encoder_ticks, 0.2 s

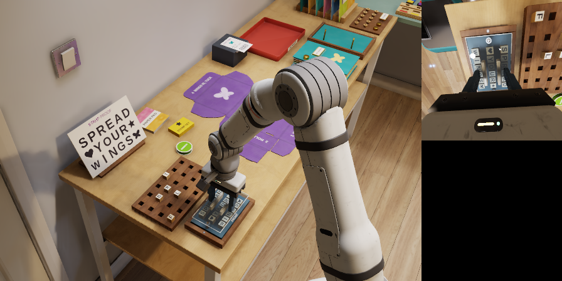R joints 26 28 121 1 31 -116, 462 -195 64, 1 0 -100, 100 -1 1, 54. Torso joints 478. Base. Camera 99 466 993, 38 -63 -68, -84 -54 2
2344,2366,3422,2054,2401,730,54,478,0,0,2048

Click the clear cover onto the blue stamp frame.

2345,2322,3417,2054,2449,730,62,478,0,0,2048
